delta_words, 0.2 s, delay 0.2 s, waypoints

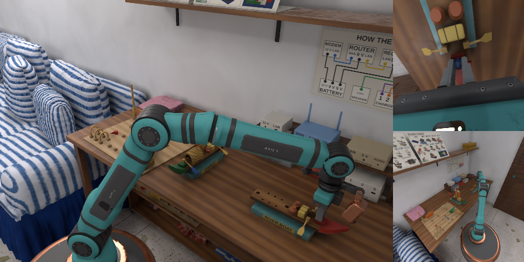R 402 742 774, -2 100 3, 65 -1 76, 15. Base. Camera 1609, 0 48 88, 100 1 0

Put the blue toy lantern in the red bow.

R down 1 away 1 open 9 B500500500
